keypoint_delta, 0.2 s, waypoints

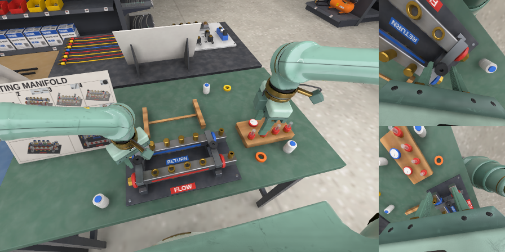R 217 410 323, -1 100 1, -3 1 -100, 48. L -177 530 262, 0 100 0, -75 0 -66, 41. Base. Camera 630, 0 79 61, 100 0 0

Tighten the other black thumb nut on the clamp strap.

R500500500 L500499501521501483479501515 B500500500
